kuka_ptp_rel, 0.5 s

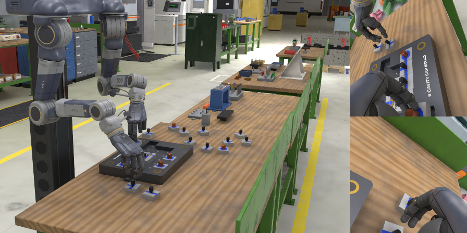R joints -9 -8 21 104 4 -60 -3, 425 -279 67, 0 0 -100, 99 -17 0, 22, tips 15 28 124, 23 65 126, 6 66 126, -10 40 66, -21 39 59. L joints -46 -15 12 115 20 -70 -34, 283 11 84, 2 7 -100, -39 92 5, 11, tips 15 -33 124, 24 -58 125, 6 -60 125, -10 -43 56, -22 -42 51. Torso joints 751. Base. Camera 1036 -1453 640, -35 90 -27, 93 37 2

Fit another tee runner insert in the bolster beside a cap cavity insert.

R: PTP_REL {A1 -0.05, A2 -0.84, A3 -0.51, A4 -4.91, A5 0.07, A6 5.69, A7 0.22}
R: GRIP(6.3)
R: SET_thumb({thumb_x 0.0, thumb_y 7.7, thumb_z 0.0})
R: SET_index({index_x 0.1, index_y -10.7, index_z 0.2})
R: SET_middle({middle_x 0.0, middle_y -9.8, middle_z 0.1})
L: PTP_REL {A1 0.14, A2 -1.22, A3 -0.51, A4 -2.04, A5 0.25, A6 3.91, A7 -0.48}
L: GRIP(0.0)
